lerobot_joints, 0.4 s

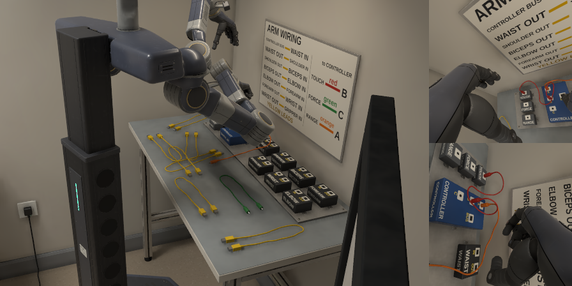R joints 6 59 -66 88 16 -86 14, 560 13 984, 32 -38 -87, 77 64 0, 23, tips 16 20 106, 16 74 107, 7 43 74, -10 40 66, -22 39 60. L joints -41 95 52 81 -65 -98 -32, 575 160 1213, 0 0 -100, -100 0 0, 96, tips 15 12 123, 21 -106 124, 4 -106 125, -13 -107 122, -28 -104 102. Torso joints 602. Base. Camera -661 -1149 1637, 61 67 -43, 75 -66 3
{"right_j1.pos": 6.3, "right_j2.pos": 59.2, "right_j3.pos": -66.1, "right_j4.pos": 88.5, "right_j5.pos": 16.1, "right_j6.pos": -85.8, "right_j7.pos": 13.8, "right_grip.pos": 24, "right_thumb_x.pos": 16.4, "right_thumb_y.pos": 20.3, "right_thumb_z.pos": 106.4, "right_index_x.pos": 16.4, "right_index_y.pos": 73.9, "right_index_z.pos": 107.5, "right_middle_x.pos": 6.6, "right_middle_y.pos": 43.3, "right_middle_z.pos": 74.3, "right_ring_x.pos": -10.1, "right_ring_y.pos": 40.0, "right_ring_z.pos": 65.9, "right_little_x.pos": -21.8, "right_little_y.pos": 38.7, "right_little_z.pos": 59.9, "left_j1.pos": -40.8, "left_j2.pos": 95.0, "left_j3.pos": 52.0, "left_j4.pos": 81.4, "left_j5.pos": -65.5, "left_j6.pos": -98.3, "left_j7.pos": -32.3, "left_grip.pos": 100, "left_thumb_x.pos": 15.1, "left_thumb_y.pos": 12.0, "left_thumb_z.pos": 123.1, "left_index_x.pos": 21.1, "left_index_y.pos": -105.7, "left_index_z.pos": 124.2, "left_middle_x.pos": 4.0, "left_middle_y.pos": -106.2, "left_middle_z.pos": 125.3, "left_ring_x.pos": -12.5, "left_ring_y.pos": -106.9, "left_ring_z.pos": 121.5, "left_little_x.pos": -28.1, "left_little_y.pos": -104.4, "left_little_z.pos": 102.2, "t1.pos": 601.9, "forward.pos": 0.0, "left.pos": 0.0, "turn_left.pos": 0.0}

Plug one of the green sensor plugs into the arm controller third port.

{"right_j1.pos": 6.3, "right_j2.pos": 59.3, "right_j3.pos": -66.1, "right_j4.pos": 88.5, "right_j5.pos": 16.1, "right_j6.pos": -85.9, "right_j7.pos": 13.8, "right_grip.pos": 25, "right_thumb_x.pos": 16.4, "right_thumb_y.pos": 20.3, "right_thumb_z.pos": 106.3, "right_index_x.pos": 16.2, "right_index_y.pos": 73.8, "right_index_z.pos": 107.5, "right_middle_x.pos": 6.6, "right_middle_y.pos": 43.4, "right_middle_z.pos": 73.7, "right_ring_x.pos": -10.2, "right_ring_y.pos": 40.0, "right_ring_z.pos": 65.8, "right_little_x.pos": -21.5, "right_little_y.pos": 38.8, "right_little_z.pos": 60.0, "left_j1.pos": -40.8, "left_j2.pos": 95.0, "left_j3.pos": 51.9, "left_j4.pos": 81.5, "left_j5.pos": -65.5, "left_j6.pos": -98.3, "left_j7.pos": -32.3, "left_grip.pos": 100, "left_thumb_x.pos": 15.1, "left_thumb_y.pos": 12.0, "left_thumb_z.pos": 123.1, "left_index_x.pos": 21.1, "left_index_y.pos": -105.6, "left_index_z.pos": 124.2, "left_middle_x.pos": 4.0, "left_middle_y.pos": -106.2, "left_middle_z.pos": 125.3, "left_ring_x.pos": -12.5, "left_ring_y.pos": -106.9, "left_ring_z.pos": 121.5, "left_little_x.pos": -28.1, "left_little_y.pos": -104.4, "left_little_z.pos": 102.2, "t1.pos": 601.9, "forward.pos": -39.0, "left.pos": 16.2, "turn_left.pos": -13.2}
